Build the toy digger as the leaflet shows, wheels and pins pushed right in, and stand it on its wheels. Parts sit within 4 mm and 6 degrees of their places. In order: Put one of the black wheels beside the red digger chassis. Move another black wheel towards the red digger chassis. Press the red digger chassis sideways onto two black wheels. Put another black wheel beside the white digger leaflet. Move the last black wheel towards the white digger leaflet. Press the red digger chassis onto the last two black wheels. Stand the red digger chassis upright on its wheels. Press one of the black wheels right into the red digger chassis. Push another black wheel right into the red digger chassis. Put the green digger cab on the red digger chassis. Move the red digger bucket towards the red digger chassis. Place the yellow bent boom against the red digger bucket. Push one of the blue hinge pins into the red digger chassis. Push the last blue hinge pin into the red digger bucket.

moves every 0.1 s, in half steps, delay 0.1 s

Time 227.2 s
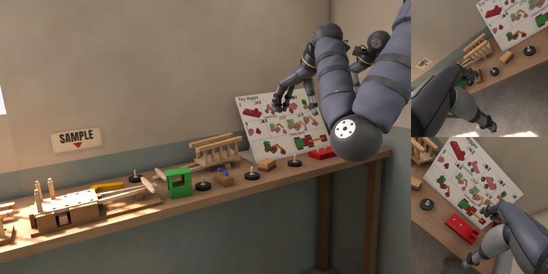C513 R631542563500600500443500582096t515488623i521606624m504606625r487607622l472604602e696550520 L564538489500600500557500418096t515512623i521394624m504394625r487393622l472396602e570540407

hold
B500500503
B500500510
B500500520
L499500498 B500500530
B500500540
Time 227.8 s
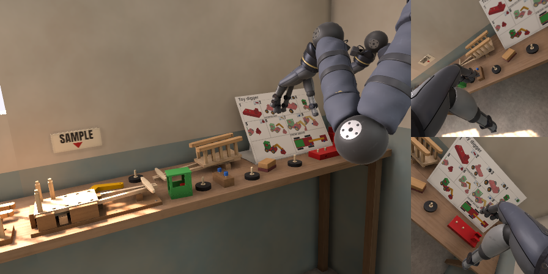C513 R624542561500600500439500579096t515488623i521606624m504606625r487607622l472604602e692550521 L562538483500600500561500421096t515512623i521394624m504394625r487393622l472396602e572540401

R496500497 B500500548
L499500498 B500500556
L499500498 B500500562
B500500568
B500500573
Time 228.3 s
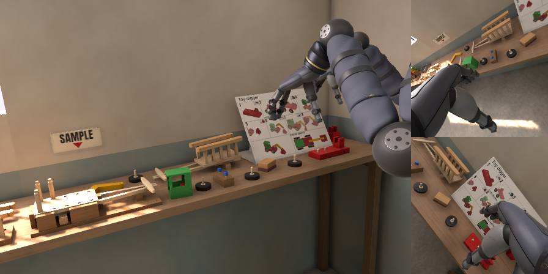C513 R599542547500600500423500564096t515488623i521606624m504606625r487607622l472604602e674550523 L556538458500600500577500436096t515512623i521394624m504394625r487393622l472396602e583539380

B500500576
B500500578
B500500579
B500500579
L502500499 B500500577
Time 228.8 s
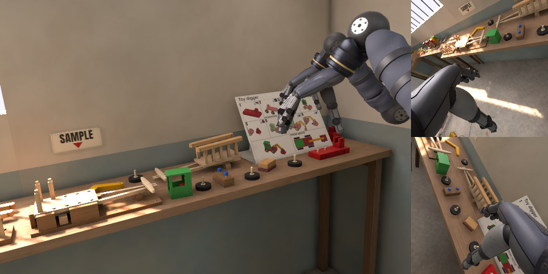C513 R572542520500600500408500538096t515488623i521606624m504606625r487607622l472604602e650550520 L556538423500600500592500462096t515512623i521394624m504394625r487393622l472396602e606539356

B500500575
B500500571
B500500565
B500500558
B500500551
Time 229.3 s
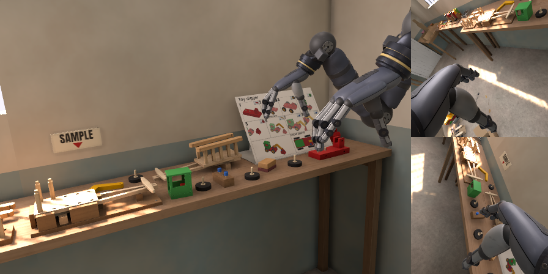C513 R555542491500600500401500513096t515488623i521606624m504606625r487607622l472604602e631550511 L566538393500600500599500487096t515512623i521394624m504394625r487393622l472396602e631539342

B500500543
B500500534
R501500502 L499500503 B500500524
B500500515
R500500504 L499498503 B501500506
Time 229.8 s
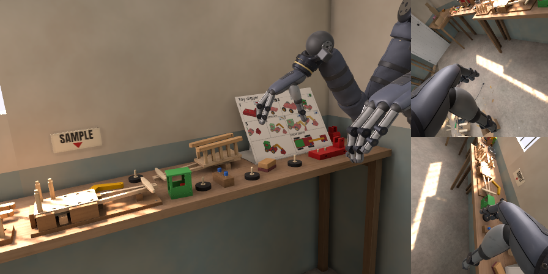C513 R550542477500600500400500501096t515488623i521606624m504606625r487607622l472604602e623550506 L572538381500600500600500499096t515512623i521394624m504394625r487393622l472396602e643539338

B507500500
B518500498
B530500499
B540500499
B549500499
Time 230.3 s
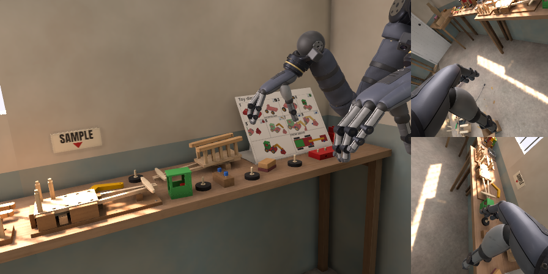C513 R539541478500600500400500501096t515488623i521606624m504606625r487607622l472604602e611550506 L561538381500600500600500499096t515512623i521394624m504394625r487393622l472396602e631539338

B556500499
B561500500
B564500500
B565500499
B563500499
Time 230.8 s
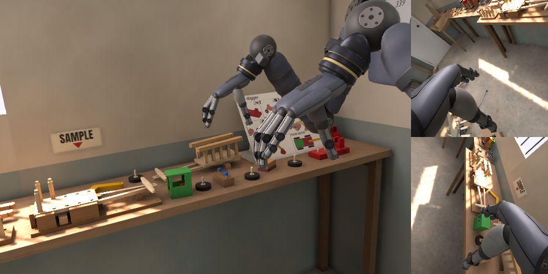C513 R505542478500600500400500501096t515488623i521606624m504606625r487607622l472604602e578550507 L526538382500600500600500499096t515512623i521394624m504394625r487393622l472396602e597539338

B558500499
B552500499
B544500499
B535500500
B524500500
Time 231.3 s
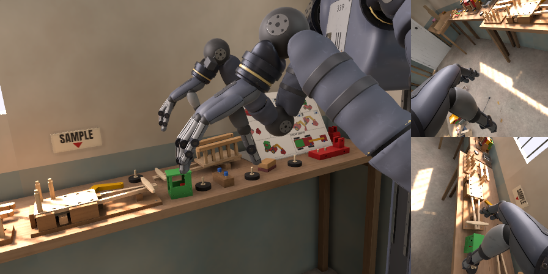C513 R477542479500600500400500501096t515488623i521606624m504606625r487607622l472604602e551550507 L499538382501600500600499499096t515512623i521394624m504394625r487393622l472396602e569539339

B512500500
B503500498
B499500493
L505498502 B499500486
B500500478
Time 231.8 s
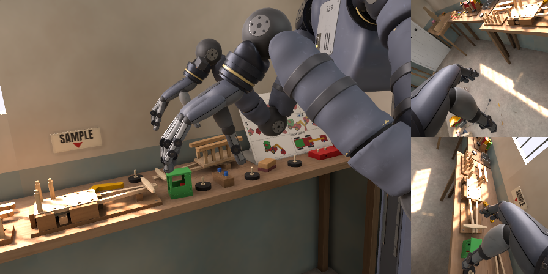C513 R476541481500600500400500504096t515488623i521606624m504606625r487607622l472604602e550550508 L496538384500600500600500497096t515512623i521394624m504394625r487393622l472396602e564539339

R496502502 L495502503 B500500471
R497502504 B500500464
B500500458
L503498501 B500500452
B500500447
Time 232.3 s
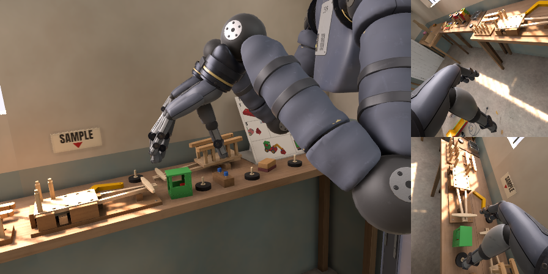C513 R483542499500600500402500518096t515488623i521606624m504606625r487607622l472604602e559550515 L488538400500600500598500482096t515512623i521394624m504394625r487393622l472396602e550540345

B500500442
R501500502 B500500437
L501500502 B500500432
B500500428
B500500424
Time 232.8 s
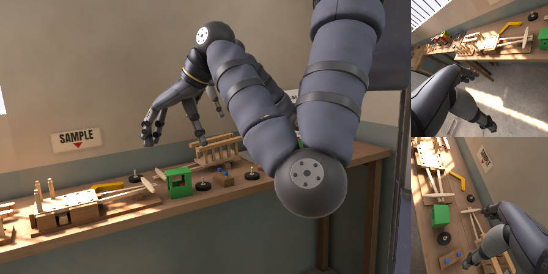C513 R500542526500600500409500542096t515488623i521606624m504606625r487607622l472604602e578550522 L480538428500600500591500458096t515512623i521394624m504394625r487393622l472396602e527540360

B500500422
B500500420
B500500418
L501498502 B500500417
B500500417
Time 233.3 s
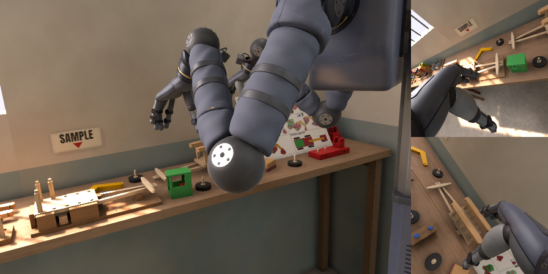C513 R530542551500600500426500567096t515488623i521606624m504606625r487607622l472604602e603550524 L481538465500600500574500433096t515512623i521394624m504394625r487393622l472396602e505540386

B500500417
B500500418
B500500419
B500500422
B500500424
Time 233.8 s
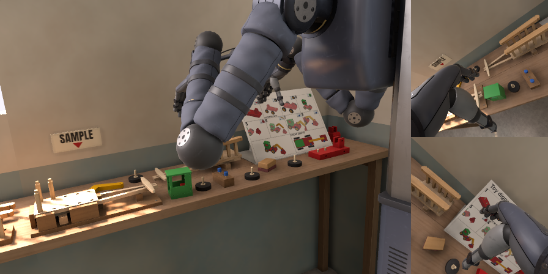C513 R566542567500600500450500587096t515488623i521606624m504606625r487607622l472604602e628550518 L494538500500600500550500413096t515512623i521394624m504394625r487393622l472396602e491540417

B500500428
R500500500 L499500498 B500500432
B500500436
B500500441
B500500446
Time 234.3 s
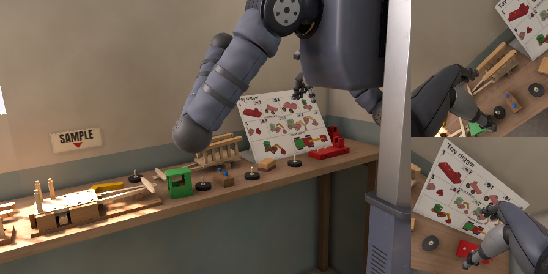C513 R599542571500600500474500597096t515488623i521606624m504606625r487607622l472604602e646550508 L511538524500600500526500403096t515512623i521394624m504394625r487393622l472396602e488540445

B500500452
B500500458
L499500498 B500500465
R497500499 B500500472
B500500478
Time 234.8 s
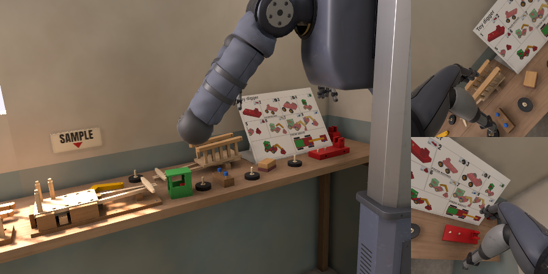C513 R618542569500600500489500599096t515488623i521606624m504606625r487607622l472604602e655550500 L524538536500600500511500401096t515512623i521394624m504394625r487393622l472396602e490540461

B500500485
R498498501 L497500499 B500500492
hold
hold
hold
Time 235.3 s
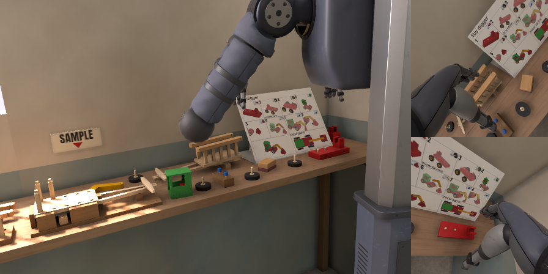C513 R621542568500600500492500600096t515488623i521606624m504606625r487607622l472604602e656550498 L527538538500600500508500400096t515512623i521394624m504394625r487393622l472396602e490539464

hold
Li501500500r500508501l500501501
Li502500500m501500500r500538496l502520507
Lm502500500r502562471l505552498
Li502500500r503551451l507561471
Lr503524453l505538452
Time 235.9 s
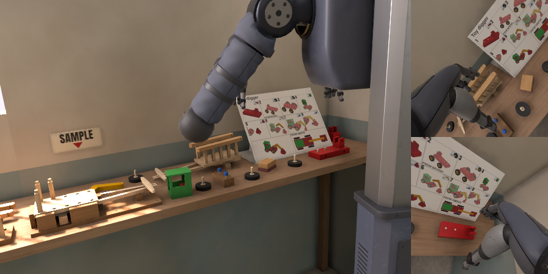C513 R621542569500600500492500600096t515488623i521606624m504606625r487607622l472604602e656550498 L527538538500600500508500400096t515512623i523394624m505394625r488449604l475437606e490539464

Ll502512465
Lr500500491l500500484
Lr500500498l500499496
L504502503500502500500r500500499l500499497
L513512516500506500500
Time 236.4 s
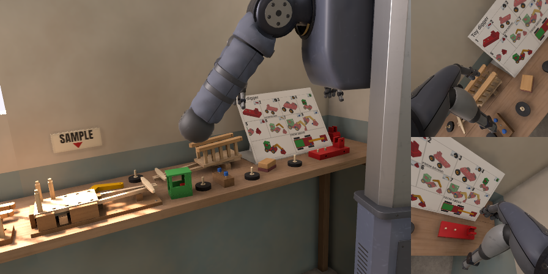C513 R621542569500600500492500600096t515488623i521606624m504606625r487607622l472604602e656550498 L527538538500600500508500400096t515512623i524395624m506394625r490460567l478461561e490540464

L531532536499512498500e508504514
L548552551499520498500e511506521
L559566559502524499500e515508524
L564572554502524499500e515506524
L559566541503522501500e513504520
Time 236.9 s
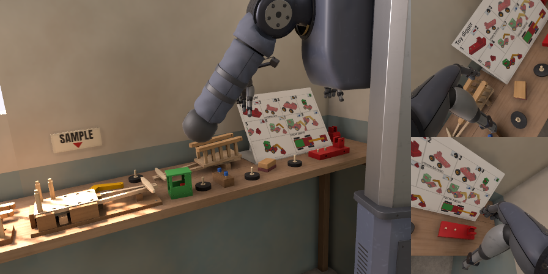C513 R621542569500600500492500600096t515488623i521606624m504606625r487607622l472604602e656550498 L538551550501600499492499400096t515512623i524395624m506394625r490460566l478461560e494541471

L541546526503516501500e509504513
L520522512e504502507
L506506503502502499500
hold
hold
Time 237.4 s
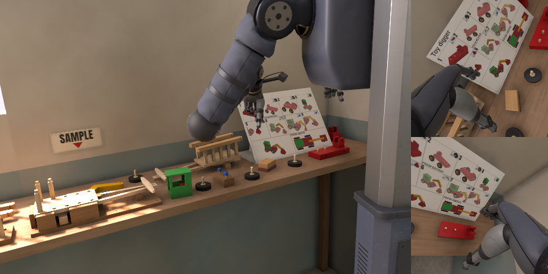C513 R621542569500600500492500600096t515488623i521606624m504606625r487607622l472604602e656550498 L546559555500600500482500402096t515512623i524395624m506394625r490460566l478461560e495541473

hold
hold
Ri501500500r500489501l500498501
Ri502500500m501500500r500458494l502476507
Ri502500500m502500500r502437467l506446496
Rm502500500r503451448l507440468
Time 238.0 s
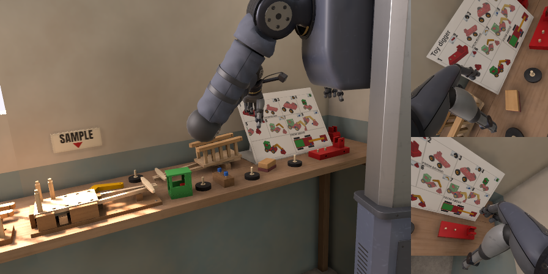C513 R621542569500600500492500600096t515488623i523605624m505606625r487574619l473587608e656550498 L546559555500600500482500402096t515512623i524395624m506394625r490460566l478461560e495541472

Rl505464455
Rl501491466
Rl500501485
R502500499r500501495 Lt500499500i500501500m500501500
R514510504l500500497e526498497 L507506501497494499500t500491501i500512501m500509500
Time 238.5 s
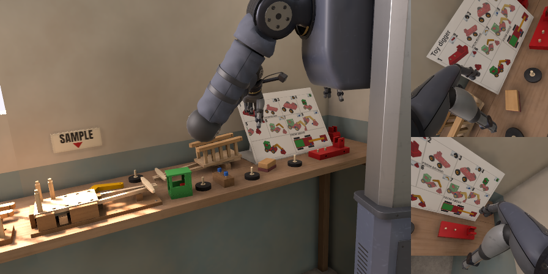C513 R621542569500600500492500600096t515488623i523606624m506606625r490539570l479539562e656550498 L546559555500600500482500402096t515512623i524395624m506394625r490460566l478461560e495541472

R533526510e562496494 L520516503495486498500t500489501i500514501m500512500
R552542515e575496482 L533528507494476497500t500493501i500506500m500512500
R566552521 L543536508492470498500t500495500i500503500m500505500
R571556523 L546540509492466498500t500494501i500503500
R569558522 L548542508492464498500t501479501i499511501m500508500r500499498l501500498
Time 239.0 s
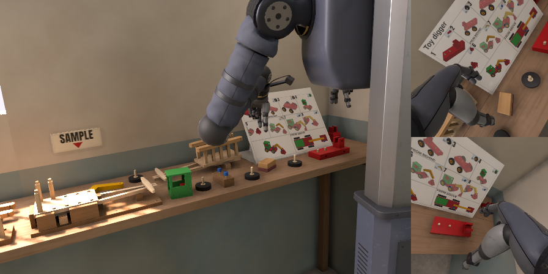C513 R633552572500600500492500600096t515488623i523606624m506606625r490540566l478539559e672549492 L553566556503600495502494400078t515500624i524408625m506407625r490460566l478461560e508548476

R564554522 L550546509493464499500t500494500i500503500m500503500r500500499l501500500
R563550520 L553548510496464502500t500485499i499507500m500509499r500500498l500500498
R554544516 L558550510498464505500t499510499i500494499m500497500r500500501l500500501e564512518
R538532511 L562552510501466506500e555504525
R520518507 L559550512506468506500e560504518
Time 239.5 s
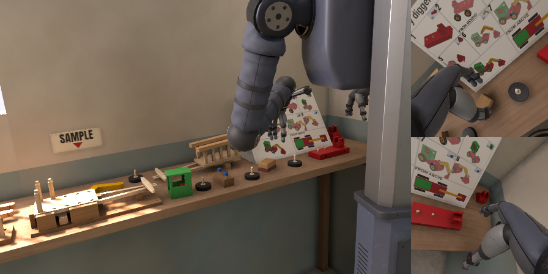C513 R650565578500600500492500600096t515488623i523606624m506606625r490540566l478539559e681549486 L568579559504600492536491407063t515490625i523412625m506412625r490460565l479461559e527552480

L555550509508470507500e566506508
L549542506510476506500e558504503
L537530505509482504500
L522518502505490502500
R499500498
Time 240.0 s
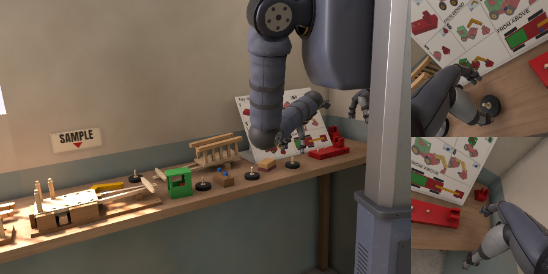C513 R652567578500600500492500600096t515488623i523606624m506606625r490540566l478539559e681549485 L581590561500600500557499417074t515498624i523409625m506409625r490460566l479461560e540553481

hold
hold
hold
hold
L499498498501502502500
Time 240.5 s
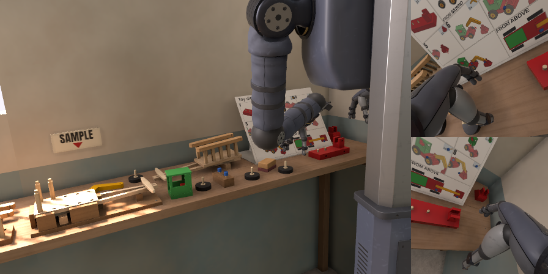C513 R652567578500600500492500600096t515488623i523606624m506606625r490540566l478539559e681549485 L581591561500600500557500418074t515498624i523409625m506409625r490460566l479461560e540553481

L496488493500510504500
L493478488498518505500
L490476482498526508500
L491480480498532508500
L490486478499534510500
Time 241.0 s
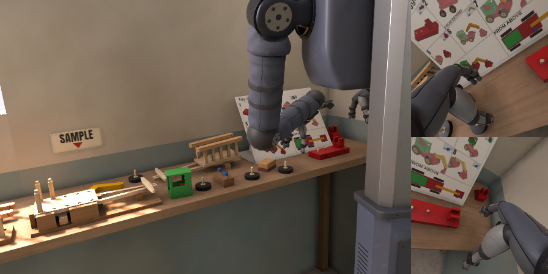C513 R652567578500600500492500600096t515488623i523606624m506606625r490540566l478539559e681549485 L580586558495600500543502410074t515498624i523409625m506409625r490460566l479461560e534553480

L489492479497534511500
L489498479497536511500
L490500481499534510500e452492499
L489506479497534511500
L490510481497534511500
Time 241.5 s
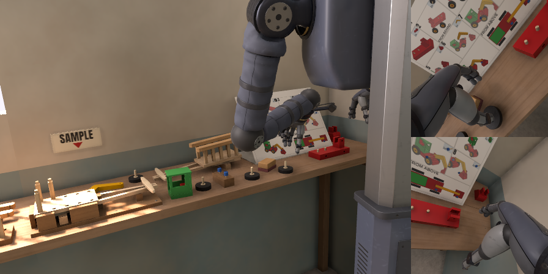C513 R652567578500600500492500600096t515488623i523606624m506606625r490540566l478539559e681549485 L576585552485599501511503401074t515498624i523409625m506409625r490460566l479461560e521551479

L491518480497532511500
L492522481499528510500
L492522486499522507500
L494518489497516504500
L497510495498508501500
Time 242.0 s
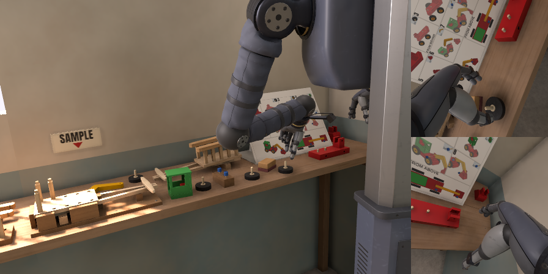C513 R652567578500600500492500600096t515488623i523606624m506606625r490540566l478539559e681549485 L574590548477597504484500401074t515498624i523409625m506409625r490460566l479461560e513549477

L499504498
hold
hold
L495498496500508500500
L493498490500518500500
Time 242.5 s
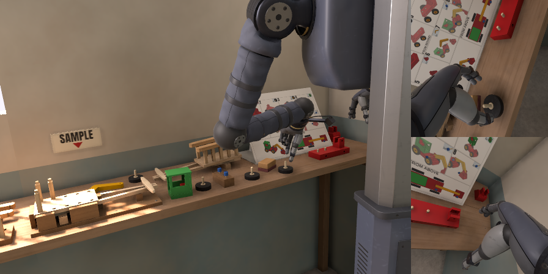C513 R652567578500600500492500600096t515488623i523606624m506606625r490540566l478539559e681549485 L573591547477597504482500402074t515498624i523409625m506409625r490460566l479461560e512549476

L489500483500526500500
L490500481500528500500
L491500484500522500500
L494500489500514500500
L498500496500508500500
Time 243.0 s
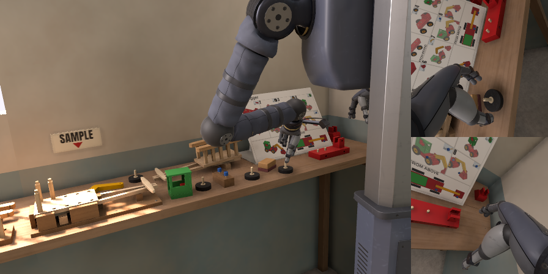C513 R651567578500600500492500600096t515488623i523606624m506606625r490540566l478539559e681549485 L571591543478597509461500408074t515498624i523409625m506409625r490460566l479461560e502545475

hold
hold
hold
L496514502
L495530503e496498500
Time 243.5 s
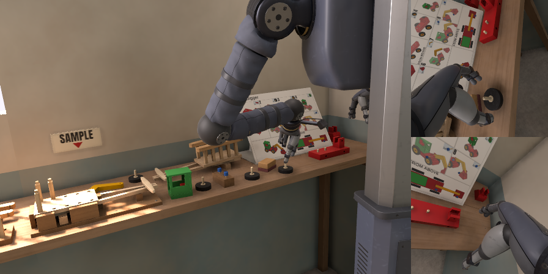C513 R652567578500600500492500600096t515488623i523606624m506606625r490540566l478539559e681549485 L571592543478597510459500409074t515498624i523409625m506409625r490460566l479461560e502545474

L491542505
L489546506
L490538503
L495526503
L496512502
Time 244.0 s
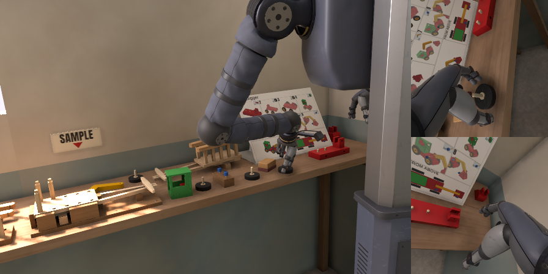C513 R652567578500600500492500600096t515488623i523606624m506606625r490540566l478539559e681549485 L568602545478597510459500409074t515498624i523409625m506409625r490460566l479461560e502545473

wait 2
L500502500
Lt500496500i500506501m500504500
Lt500488500i500514501m500512500
Li500513500m500512500
Lt500489500i500511500m500506500
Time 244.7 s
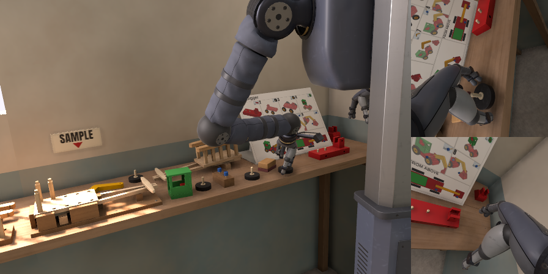C513 R652567578500600500492500600096t515488623i523606624m506606625r490540566l478539559e681549485 L568602545478597511459501409059t515490625i523415626m506417625r490460566l479461560e502545473

Lt500497500i500504500m500505500
Lt500503500i501505500m500501500
Lt501494499i500504500m500504499
Lt502474495i499512498m500511497r500500497l500500498
Lt503460488i498520496m500519494
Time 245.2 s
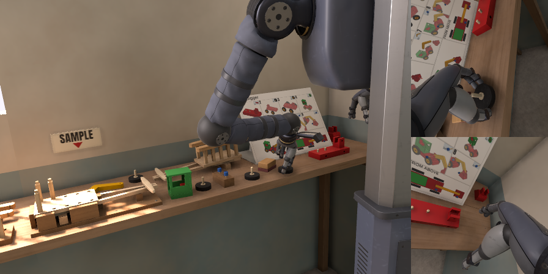C513 R652567578500600500492500600096t515488623i523606624m506606625r490540566l478539559e681549485 L568602545478597511459501409050t515486624i523420626m506422625r490460566l479461560e502545473

Lt504458486i498523495m500522492r500500497l501500497
L499500498i498525495m500524492r500500497
L501478502t503462488i499523495m500523493r500500497l501499498
L507458510500498500500t502468491i499519497m500518495r500500497l500500498
L531464533500490500500t501474494i499514498m500514497r500500497l500500498
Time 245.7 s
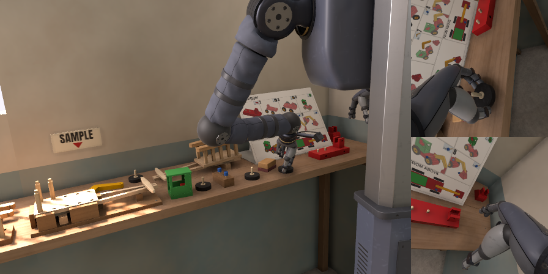C513 R651567578500600500492500600096t515488623i523606624m506606625r490540566l478539559e681549485 L569599545478597510459500409047t515484624i524422625m506423625r491460561l479460556e502545474

L555484555500484500500t500482497i498510499m500510498l500500498
L566496567500482500500t500487498i499507499m500508498r500499497l500499498
L567500569500482500500t500490499i499506500m500506499l500499498e590508558
L562502564500482500500t500492499i499505500m500505499
L554502557500484500500t500487498i499507499m500508498r499499499l500499499
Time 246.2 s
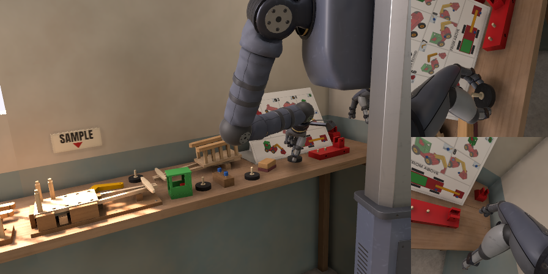C513 R652567578500600500492500600096t515488623i523606624m506606625r490540566l478539559e681549485 L584596561477597506473500404049t515486625i524421626m506422625r491459557l479459552e524548488

L542502543500488500500t501479496i499510498m499511497r499498500
L528500530501492502500t502472494i499513497m499514496r499498500
L515500515502496499500t502470493i498514498m500515496r500499499
L505498504502498499500
Lm500514496
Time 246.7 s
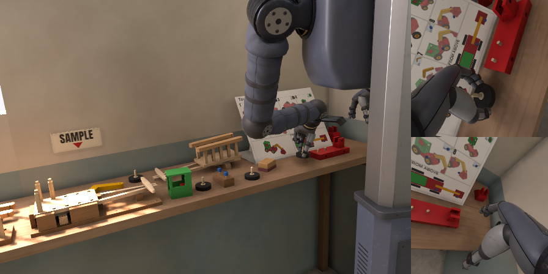C513 R652567578500600500492500600096t515488623i523606624m506606625r490540566l478539559e681549485 L592596570476597504482500402047t515485624i524422625m506423625r490457556l478459551e535547494

Lt502473494i499513498
L500502500t502477496i499511498m500511497
L500508500t501480496i499510498
L500516500t501482497i499509499m500509498
L500522500t501483497i499508499
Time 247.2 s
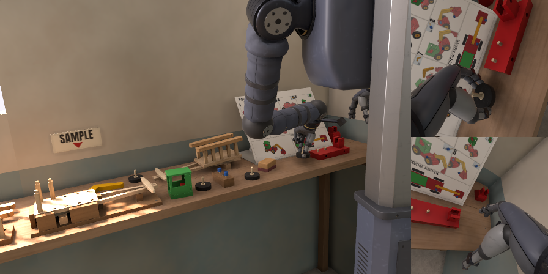C513 R652567578500600500492500600096t515488623i523606624m506606625r490540566l478539559e681549485 L592598570476597504482500402048t515485624i524422625m506423625r490457556l478459551e535548493

L500524500t501482497
L500518500t501480497i498510499m500511498
L500512500t501477496i498511498m500512497
hold
hold
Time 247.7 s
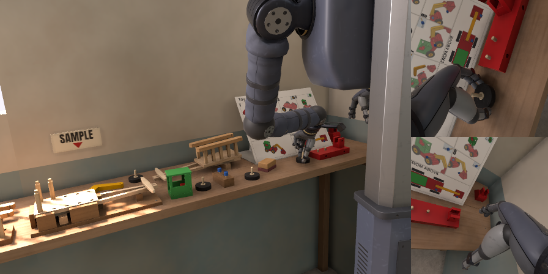C513 R652567578500600500492500600096t515488623i523606624m506606625r490540566l478539559e681549485 L592602570476597505482500402048t515486624i523422625m506423625r490457556l478459551e536548493

Lt501482497i499508499m500509498
Lt500494500i500503500m500503500
Lt500501500i500499500m500499500
Lt500502500i500498500m500498500
Lt500503500i500496500m500497500
Lt500503500i500495500m500496500
Lt500510500i500486500m500488500r500500503l500501502
Li500484500r500501504l500502505
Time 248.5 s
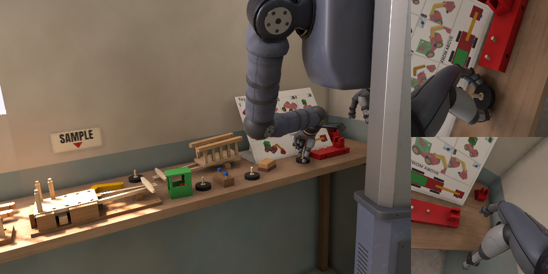C513 R652567578500600500492500600096t515488623i523606624m506606625r490540566l478539559e681549485 L592602570476597505482500402057t515491624i523419625m506418626r490457556l478459551e536548493

Lt500506500i501485500r500502507l500501504
Li501492499r500501504
L500496500r500499503l501500502
L506472499i500499500r500500502
L506446494t500499500i500505501r500501503l500500502
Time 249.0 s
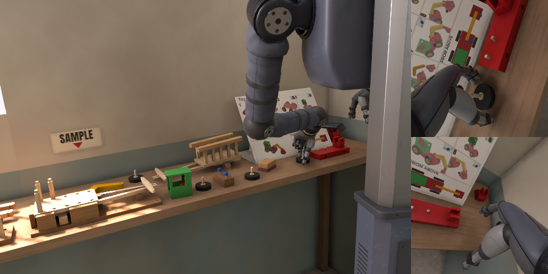C513 R652567578500600500492500600096t515488623i523606624m506606625r490540566l478539559e681549485 L592602569476597504482500402078t515499624i524401624m506409626r490459563l479460557e536548493

L482434480500496496500i500507501l500500502e469500497
L451436465499492494500
L425454454500490491500i500503500
L411472448499490489500l500501501
L404486445499488489500
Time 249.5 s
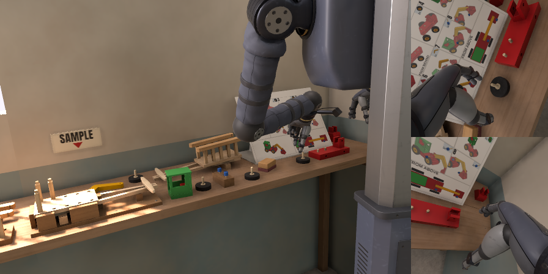C513 R652567578500600500492500600096t515488623i523606624m506606625r490540566l478539559e681549485 L581587561482598503488501401074t515498624i524408625m506409626r490460566l478460559e520549485

L407492446499488489500e413492436
L408496447499488489500e413482436
L408500447499488489500
R500500500 L407506446497488490500
L408510447498490492500
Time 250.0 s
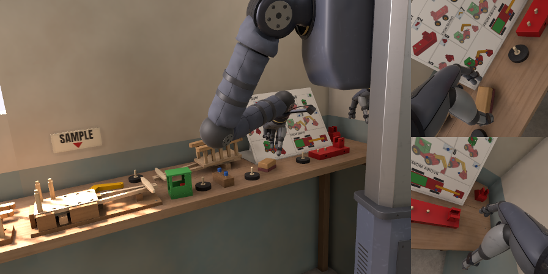C513 R652567578500600500492500600096t515488623i523606624m506606625r490540566l478539559e681549485 L556585546492600501499501400074t515498624i524409625m506409626r490460566l478461560e497544465

L414516451500490491500
L426522456500490491500
L442522465499492494500e452458458
L461516478500496496500
L479508491499498498500
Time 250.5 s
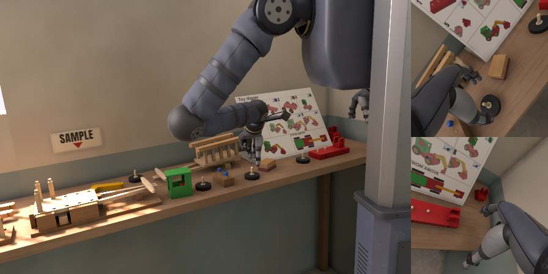C513 R652567578500600500492500600096t515488623i523606624m506606625r490540566l478539559e681549485 L536590535500600500507500400074t515498624i524409625m506409626r490460566l478461560e482532451

hold
hold
L502500499
hold
hold
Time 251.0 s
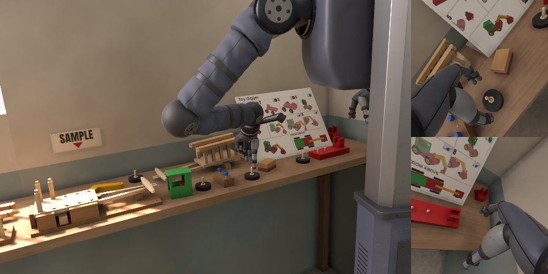C513 R652567578500600500492500600096t515488623i523606624m506606625r490540566l478539559e681549485 L535590534500600500508500400074t515498624i524409625m506409626r490460566l478461560e481532451

L499516498
L499532498
L500544500
L502548499
L500540500
